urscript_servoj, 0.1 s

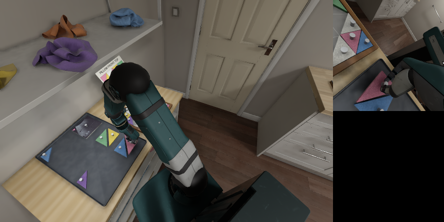R joints -14 34 114 56 157, 431 92 57, 12 27 -95, -81 -53 -25, 3, tips 15 32 125, 16 58 126, 6 44 70. Torso joints 641. Base. Camera 4 130 769, 54 -37 -76, -56 -83 0
servoj([-0.2443, 0.5906, 1.9828, 0.9837, 2.7385])
rq_move(246)
set_thumb([0.015, 0.032, 0.125])
set_index([0.016, 0.058, 0.126])
set_middle([0.006, 0.044, 0.070])
set_torso([0.641])
set_base([0.000, 0.000, 0.0000])

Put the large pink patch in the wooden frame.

servoj([-0.1748, 0.5059, 1.9687, 1.0059, 2.4996])
rq_move(255)
set_thumb([0.016, 0.036, 0.124])
set_index([0.016, 0.054, 0.125])
set_middle([0.006, 0.043, 0.070])
set_base([0.000, 0.000, 0.0003])
